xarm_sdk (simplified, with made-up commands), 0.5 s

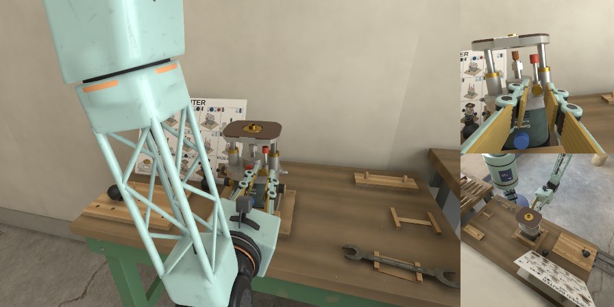R 713 35 927, 59 -81 0, -78 -57 -24, 26. Base. Camera 308 414 1276, 73 -52 -45, -60 -80 -6
arm.set_servo_cartesian([713.0, 35.0, 927.1, -89.5, -75.9, -144.4])
arm.set_gripper_position(128)
base.move(0.0, 0.0, 0.0)

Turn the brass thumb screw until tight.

arm.set_servo_cartesian([713.0, 35.1, 927.2, -89.6, -84.6, -144.3])
arm.set_gripper_position(51)
